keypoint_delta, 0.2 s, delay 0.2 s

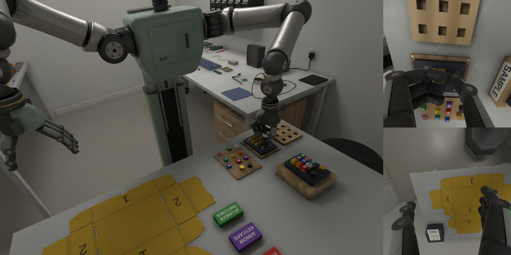R -431 340 428, 0 100 0, 89 0 46, 126, tips 0 -75 145, 23 74 147, 0 74 147, -23 74 147. L 249 564 693, 0 100 -2, 47 -2 -88, 0, tips 0 -3 143, 23 -11 108, 0 -11 108, -23 -11 108. Base. Camera 603, -6 56 82, 99 10 0

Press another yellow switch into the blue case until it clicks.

R501501500499499499499500499 L499504505499501502499501502t500502502i500500501m500500500r500499501 B500500500
